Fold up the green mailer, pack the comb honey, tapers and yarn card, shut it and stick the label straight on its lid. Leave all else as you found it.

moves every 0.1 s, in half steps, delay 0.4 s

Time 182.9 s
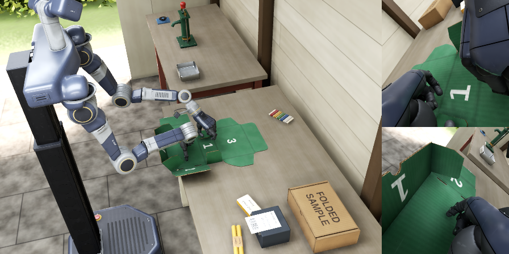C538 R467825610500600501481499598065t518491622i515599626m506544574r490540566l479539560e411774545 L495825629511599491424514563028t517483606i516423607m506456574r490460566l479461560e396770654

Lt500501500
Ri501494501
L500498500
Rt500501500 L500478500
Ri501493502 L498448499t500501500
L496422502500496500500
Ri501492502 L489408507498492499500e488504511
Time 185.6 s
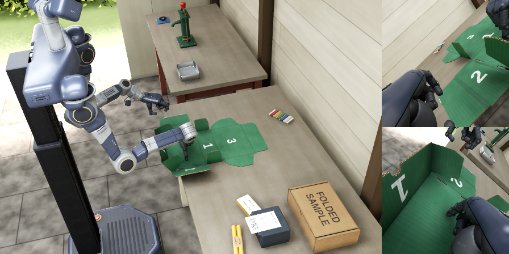C538 R467825610500600501481499598064t517492623i515598626m506544574r490540566l479539560e411775545 L436818675534594498406534507029t516483607i516423607m506456574r490460566l479461560e347774622

Rt501500500 L529500505
Rt503500500 L529498505
Rt502500500 L520492503502506501500
L508482499500514503500
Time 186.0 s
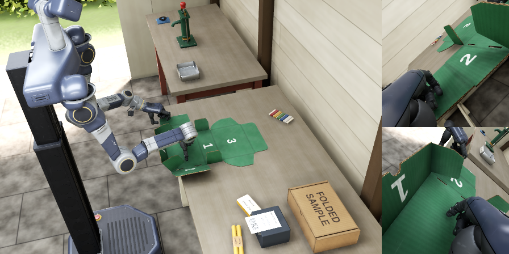C538 R467825610500600501481499598065t517491623i515599625m506544574r490540566l479539560e411775545 L438831675534594498406534505029t516483607i516423607m506456574r490460566l479461560e348774623

Ri502493501 L502468494500524503500
Ri502493502 L499458492500532503500
L498454486502536504500t500499500
L499454482501536506500
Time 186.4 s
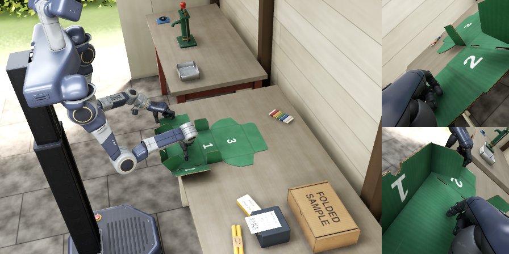C538 R467825610500600501481499598065t518491622i515599625m506544574r490540566l479539560e411775545 L443829676533594497406533510029t516484607i516423607m506456574r490460566l479461560e351776628

L501454480501536506500
Rt500501500i501493501 L500456477502538504500
Ri501494501 L500458474502538504500
L504458473502538504500t501500499
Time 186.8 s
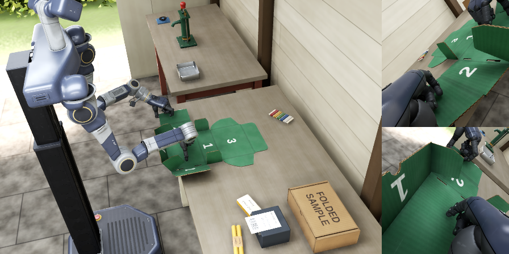C538 R468825610500600501481499598065t518491622i516598626m506544574r490540566l479539560e411775545 L443821673530595491410531531029t516483607i516423607m506456574r490460566l479461560e354777632

L507460469502536504500
L506462467502536504500
L508464465502536504500
L509466463505536504500
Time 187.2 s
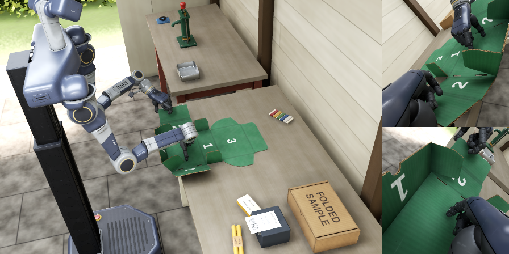C538 R468825610500600501481499598065t518491622i516599626m506544574r490540566l479539560e411775545 L442812668523596485421527555028t516483607i516423607m506456574r490460566l479461560e360778638

Ri500493502 L511466458505530504500t499500500
Rt499501501 L516462448505520504500
Ri500493501 L520464439505510504500
L525470433505502504500
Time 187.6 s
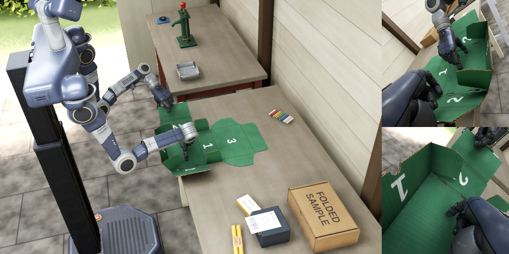C538 R468825610500600501481499598065t518491622i516599626m506544574r490540566l479539560e411775545 L444804661516597482438524575028t517483607i516423607m506456574r490460566l479461560e366778644

Ri501495501 L527476432505500504500
Ri501495501 L525484433505500504500
L521492445505500504500
L516498461
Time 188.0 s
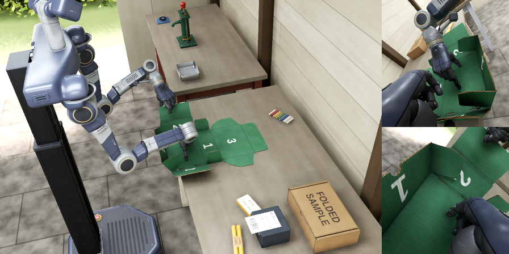C538 R467825610500600501481499598065t518491623i515598626m506544574r490540566l479539560e411775545 L447796649511598484448519583029t516483607i516423607m506456574r490460566l479461560e370778648

L509502495
L505504529500500500500
L504506547
Ri501494502 L504506552
